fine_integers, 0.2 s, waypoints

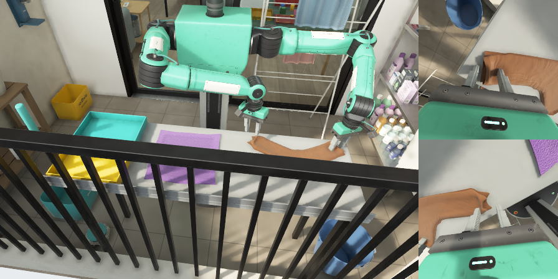R 407 199 54, 3 8 -100, -47 -88 -8, 37. L 426 558 15, 5 -9 -99, 43 -90 10, 44. Base. Camera 1257 91 829, -71 -6 -71, -10 100 1
40666,19925,5384,-29695,7356,-169,3749,42608,55802,1519,29670,6780,393,4367,0,0,0

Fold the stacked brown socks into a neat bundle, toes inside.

40710,19975,5324,-29714,7353,-166,3749,42570,55807,1315,29758,6814,328,4376,-13,43,1
